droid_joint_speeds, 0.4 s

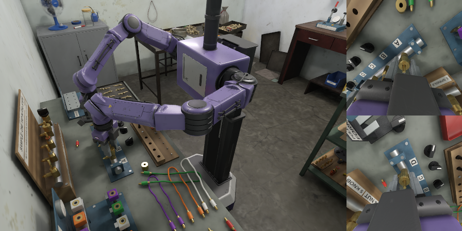R joints 125 10 32 76 -16 -72 158, 586 -131 936, 0 0 -100, -96 28 0, 32. L joints 97 25 81 75 -50 -103 -149, 583 109 936, 0 0 -100, 77 63 0, 32. Torso joints 726. Base. Camera 634 739 1548, -37 -70 -61, -88 48 -1

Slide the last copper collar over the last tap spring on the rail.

[0.16, -0.02, -0.01, -0.01, 0.17, -0.17, 0.01, 0.59, 0.19, -0.03, -0.28, 0.02, 0.13, 0.21, 1.48, 0.55, 0.000, 0.000, 0.000, 0.000]
